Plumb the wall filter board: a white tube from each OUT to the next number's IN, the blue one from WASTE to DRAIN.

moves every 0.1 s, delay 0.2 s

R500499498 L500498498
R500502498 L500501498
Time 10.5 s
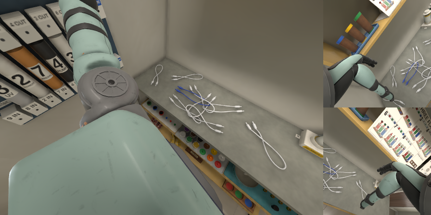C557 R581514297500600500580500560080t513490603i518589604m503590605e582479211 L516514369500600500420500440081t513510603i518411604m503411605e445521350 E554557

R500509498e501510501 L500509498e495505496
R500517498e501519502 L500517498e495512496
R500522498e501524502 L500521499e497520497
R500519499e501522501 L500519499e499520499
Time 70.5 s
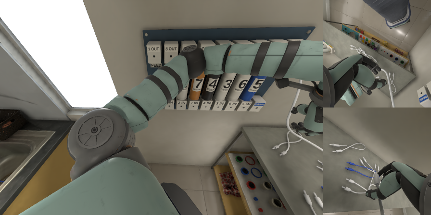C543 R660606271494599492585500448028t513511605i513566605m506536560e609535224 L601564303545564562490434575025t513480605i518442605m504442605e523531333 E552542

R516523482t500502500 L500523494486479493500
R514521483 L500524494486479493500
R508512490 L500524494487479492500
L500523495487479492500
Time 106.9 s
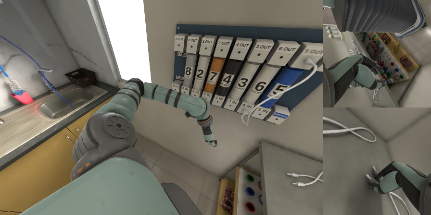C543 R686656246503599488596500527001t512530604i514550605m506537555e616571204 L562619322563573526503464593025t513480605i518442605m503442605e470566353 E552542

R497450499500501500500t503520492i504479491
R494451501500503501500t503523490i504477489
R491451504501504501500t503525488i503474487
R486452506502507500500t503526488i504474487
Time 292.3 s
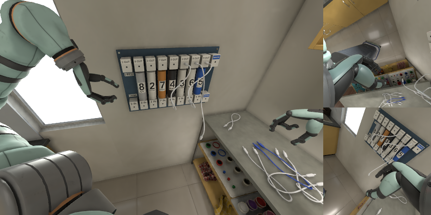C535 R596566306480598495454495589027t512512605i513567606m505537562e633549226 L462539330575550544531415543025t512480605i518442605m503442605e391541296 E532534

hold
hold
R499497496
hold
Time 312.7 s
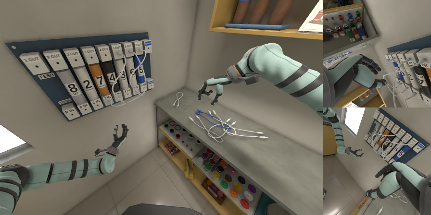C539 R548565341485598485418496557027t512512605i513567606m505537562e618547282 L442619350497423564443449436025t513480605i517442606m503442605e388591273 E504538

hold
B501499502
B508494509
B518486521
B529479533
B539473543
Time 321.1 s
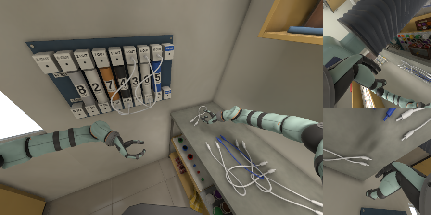C539 R573628381450521584478591464027t512512605i513567606m505537562e610560289 L481608312595515528476480595025t513480605i517442606m503442605e382572277 E504538

R544523468486470464500e490496508
R549514471485475466500e491496507
R551506476486479468500e491496507
R549498480486482470500e491497507
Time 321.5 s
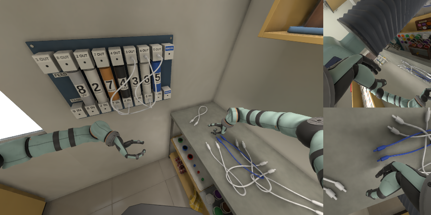C539 R588644364439566544549575456027t512512605i513567606m505537562e607558292 L481608312595515528476480595025t513480605i517442606m503442605e381572277 E504538

R546492485487485472500e492498505
R542489488489489475500e493499505
R536486492491491479500e494499504
R528485494493493483500e495499504
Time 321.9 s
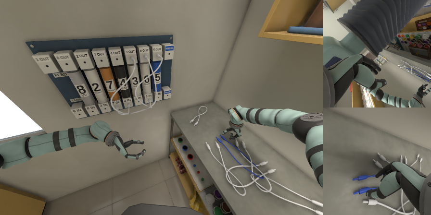C539 R611646354468594513587535465027t512512605i513567606m505537562e605556294 L481608312595515528476480595025t513480605i517442606m503442605e381572277 E504538

R521487495494495486500e495500503
R515490497496497490500
R509493498498499494500
hold
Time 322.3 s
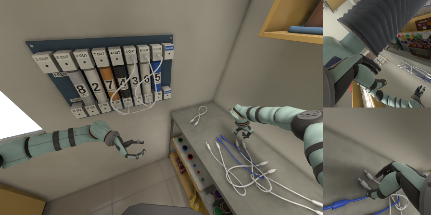C539 R625641351494600499596506473027t512512605i513567606m505537562e603554295 L481608312595515528476480595025t513480605i517442606m503442605e381571277 E504538

hold
hold
hold
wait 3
R498517498500499500500t500506500i500495500
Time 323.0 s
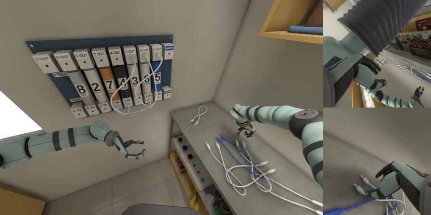C539 R628639351499600497596500473027t512512605i513567606m505537562e602554295 L481608312595515528476480595025t513480605i517442606m503442605e381571277 E504538

R497534497t500507500
R498535498500499500500i500494500
R499529498
R499522498501499499500t501508498i501492498m500500499
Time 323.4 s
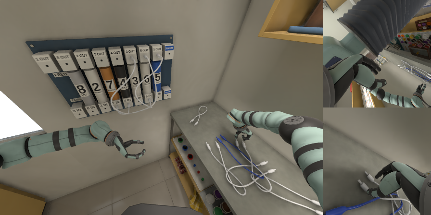C539 R627649350499600497597500474020t512517605i513563606m505537562e600560296 L481608312595515528476480595025t513480605i517442606m503442605e381571277 E504538

R499515498t500503500i500497500m499500500
R499510498t501509498i501491498m500500499
R500507498t500499500i500501500m500500501
R500503499t500498500i500502500
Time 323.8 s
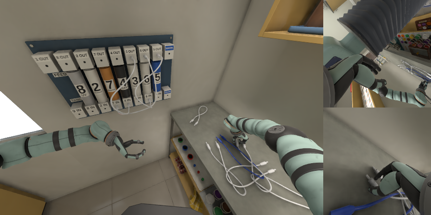C540 R627659350500600497597500475011t513522604i513557605m505537562e596571296 L481608312595515528476480595025t513480605i517442606m503442605e381571277 E504538

Rt500495501i499504501
Rt500495501
Rt500499501i499501501
Rt500502501i500497501
Rt500503501
Rt500504500i500495500
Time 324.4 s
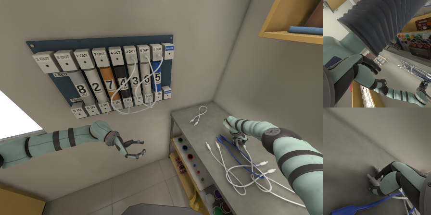C539 R627660350500600497597499475009t513524604i513556605m505537563e595573296 L481608312595515528476480595025t513480605i517442606m503442605e382571277 E504538

Rt500506500i500493500
Rt500506499i500492499
Rt500506500i501492500
Rt501506498i502491497m500500499
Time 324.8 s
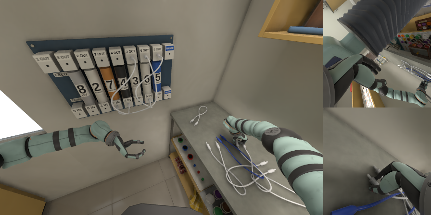C539 R627660350500600498597499475005t512527605i513554606m505537563e595573296 L481608312595515528476480595025t513480605i517442606m503442605e382571278 E504538

Rt502516494i504481493m500500497
Rt503524488i505473486
Rt503525488i505471485m500500497
Rt503525488i504471485m500500497
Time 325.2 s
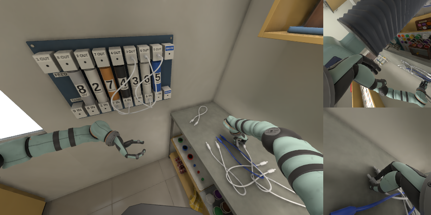C539 R627660350501600497597499475002t513530605i514552607m505537562e595573297 L481608312595515528476480595025t513480605i517442606m503442605e382572278 E504538

hold
Ri505472486m500500497
hold
E498501
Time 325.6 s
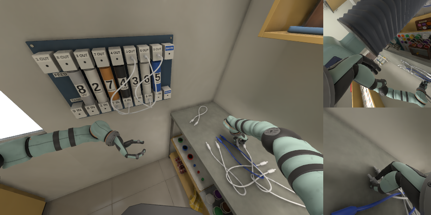C539 R627660350500600497597499475000t512531604i513550606m505537558e595573296 L481608312595515528476480595025t513480605i517442606m503442605e382571277 E504538

Rt504525488m500500498 E485513
E464530
E451541
Rm500500498 E457536
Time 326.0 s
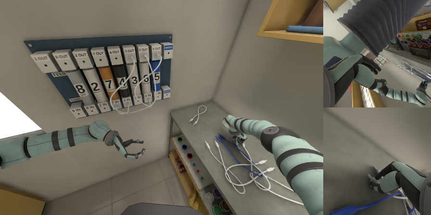C540 R625659353500600498597499477000t512531604i514550606m505537556e594573298 L479607312595515529474480594025t513480605i517442606m503442605e381571276 E503539

hold
hold
hold
hold
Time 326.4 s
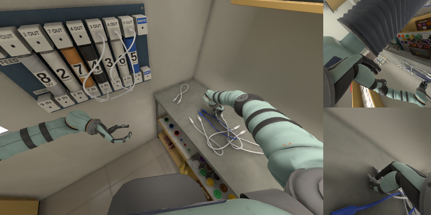C549 R601656374501600498600499495000t512531604i514550606m505537554e580570315 L465604308588515545458480588025t513480605i517442606m503442605e374568255 E493547

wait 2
R499500498
R499495498
R500487497
R502478495500502501500
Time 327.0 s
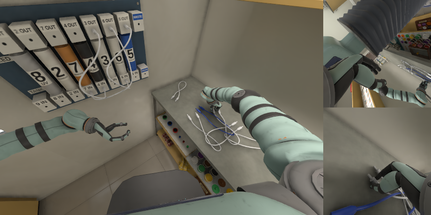C549 R599656376501600498600499496000t512531604i514550606m506537553e579570316 L464604308587515547457480588025t513480605i517442606m503442605e374568254 E492548

R504473492500504501500t505525488m500501499
R505472491499505501500
R504472490499505501500
R504472490499505500500
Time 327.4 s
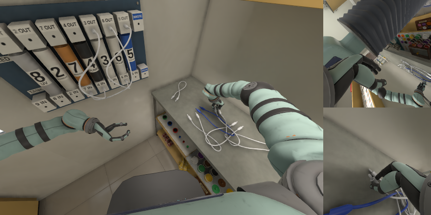C550 R599648374500600498600500493000t513531604i514550606m505537553e584560316 L464604308587515547457480588025t513480605i517442606m503442605e374568253 E492548

R504472490499506500500
R503473490499506501500
R503473489499506501500
R503473488499507501500
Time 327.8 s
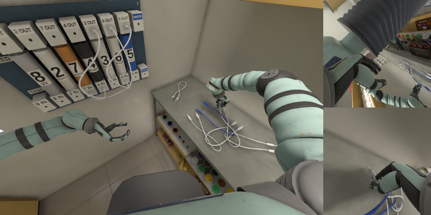C549 R601637370499600497599501485001t513531604i514550606m506538552e590548315 L464604308587515547457480588025t513480605i517442606m503442605e374568253 E492548

R503474487499508501500
R503474485499508501500
R503474485498509501500
R502475484498510501500
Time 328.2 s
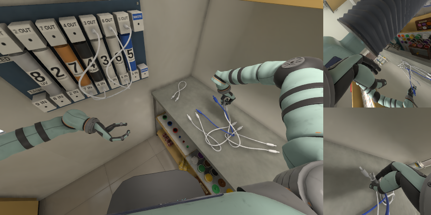C549 R602624364497600497596502473001t514531604i514550606m506538552e596536311 L464604308587515547457480588025t513480605i517442606m503442605e374568253 E492548

R501476483499510501500
R502476483499510501500
R502476482498510501500
R502476482498510501500
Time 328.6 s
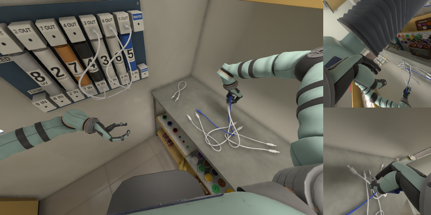C549 R603615358495600496592503461001t514531604i514550606m506538552e599530308 L464604308587515547457480588025t513480605i517442606m503442605e374568253 E492548

R502476482499510501500
R502476483499511501500
R502477483498511501500e510492488
R501477482498510501500t502519490i504481489e512495487
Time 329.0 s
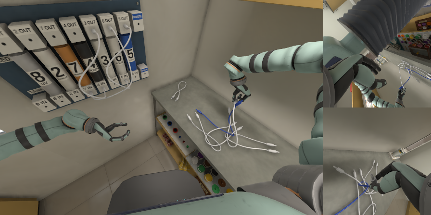C549 R604605351493600496585504447001t514531604i514550606m506538552e604523303 L464604308587515547457480588025t513480605i517442606m503442605e374568253 E492548

R502478484499510501500
R501486490
R500494496499502500500t502520490
Ri504480489
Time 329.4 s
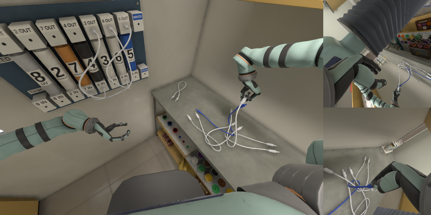C549 R605595344490599496575505434000t514536602i514543603m506538552e609520296 L464604308587515547457480588025t513480605i517442606m503442605e374568253 E492548

hold
L500499499
R500499498
R498495492500503500500
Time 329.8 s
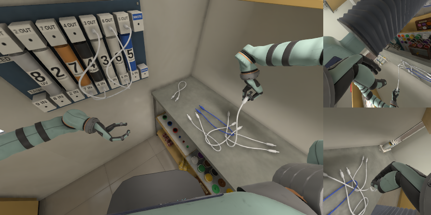C549 R605594343490599495574504433000t514537602i514543604m506538552e609519296 L464604308587515547457480588025t513480605i517442606m503442605e374568253 E492548

R494489482499509501500
R492485475499513502500
R491484473499514502500
R491485473498514502500
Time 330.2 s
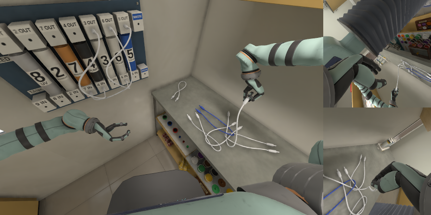C549 R604592340490599496569504428000t514537602i514543604m506538552e611518294 L464604308587515547457480588025t513480605i517442606m503442605e374568253 E492548

R491485474498514501500i504479488
R491484474498515501500
R491484474498515502500
R491484474498514502500
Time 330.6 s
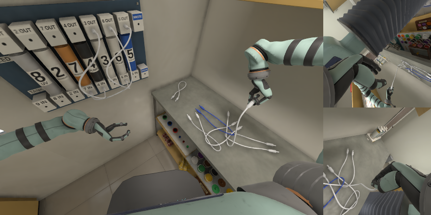C549 R600586329487599497553504415000t514537602i514543604m505538552e616516286 L464604308587515547457480588025t513480605i517442606m503442605e374568254 E492548

R490483474498514502500
R490482475498514502500
R490481477499513502500
R490480480499512502500
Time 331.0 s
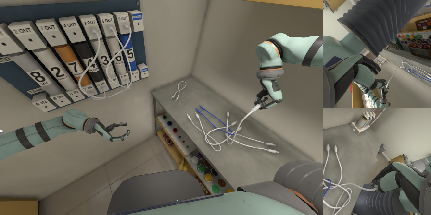C549 R596579318484599498532504405000t514537602i514543604m505538552e622517277 L464604308587515547457480588025t513480605i517442606m503442605e374568254 E492548

R490479482498512502500
R490477485498511501500
R489475488498510501500
R489474490499509502500
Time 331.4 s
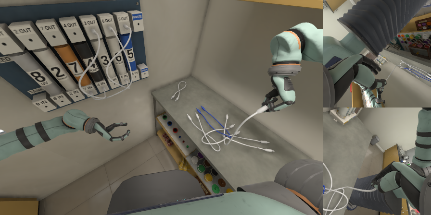C549 R591571309482598501513503401000t514537602i514543604m505538552e626519268 L464604308587515547457480588025t513480605i517442606m503442605e374568254 E492548

R489473492499508501500
R488472495499508501500
R488471497499507501500
R488472499499506501500
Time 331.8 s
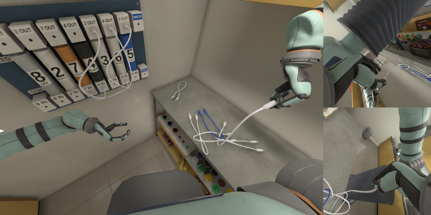C549 R586558305481598502497502400000t514537602i514543604m505538552e627518265 L464604308587515547457480588025t513480605i517442606m503442605e374568254 E492548

R488472501499506501500
R488473503499505501500
R489474506500504501500
R489475508500504501500
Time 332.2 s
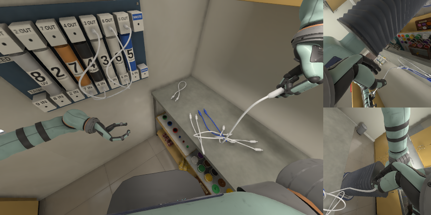C549 R581548305480598503489501401000t514537602i514543604m505538552e625516267 L464604308587515547457480588025t513480605i517442606m503442605e374568254 E492548

R488475509500504501500e489485511
R488474510500503501500e487483511
R488474511500503501500e486484512
R490480508i504481489e488488509
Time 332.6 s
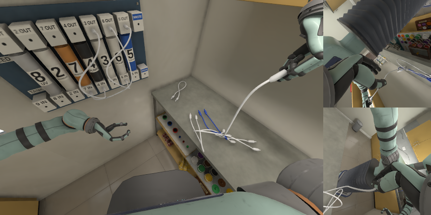C549 R576537309480598504482500402000t514537602i514543604m505538552e621511271 L464604308587515547457480588025t513480605i517442606m503442605e374568254 E492548

R495490503500501500500e494494504
Re499499501
R501498498
Rt505518491i504480488
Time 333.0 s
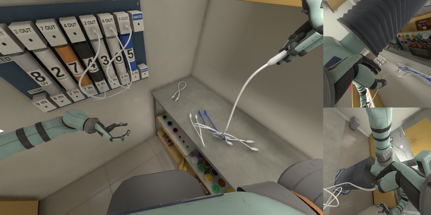C549 R573529313480598504479500402000t511538602i514542604m505538552e617506274 L464604308587515547456480588025t513480605i517442606m503442605e374568254 E492548

hold
hold
hold
hold
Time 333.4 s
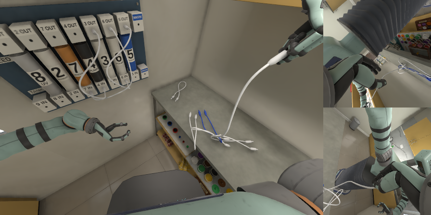C549 R573529313480598504479500402000t509538601i515542604m505538552e617506274 L464604308587515547457480588025t513480605i517442606m503442605e374568254 E492548

hold
Ri503482490
hold
Ri503483490
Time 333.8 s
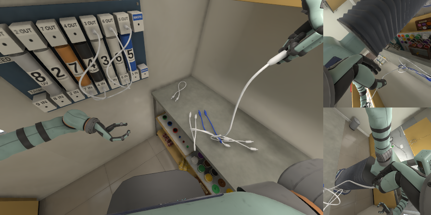C549 R573529313480598504479500402000t508539601i515540603m505538552e617506274 L464604308587515547457480588025t513480605i517442606m503442605e374568254 E492548

hold
hold
hold
hold
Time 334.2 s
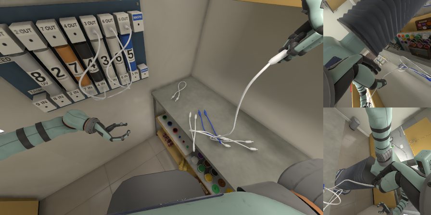C549 R573529313480598504479500402000t508541600i516537602m505538552e617506274 L464604308587515547457480588025t513480605i517442606m503442605e374568254 E492548

hold
hold
hold
hold
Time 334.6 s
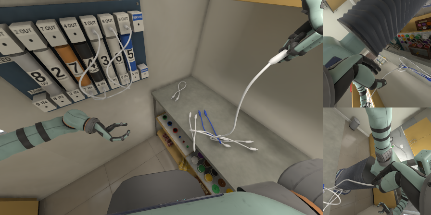C549 R573529313480598504479500402000t508541600i516537602m505538552e617506274 L464604308587515547457480588025t513480605i517442606m503442605e374568254 E492548

hold
R504495499504502501500
R508492498508504501500
R510491497509505501500
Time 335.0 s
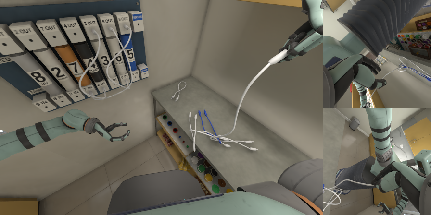C549 R573529313480598504479500402000t508541600i516536602m505538552e617506274 L464604308587515547457480588025t513480605i517442606m503442605e374568254 E492548

R510491498509504501500
R509492498509504501500
R508491498509505501500
R507490498509505501500
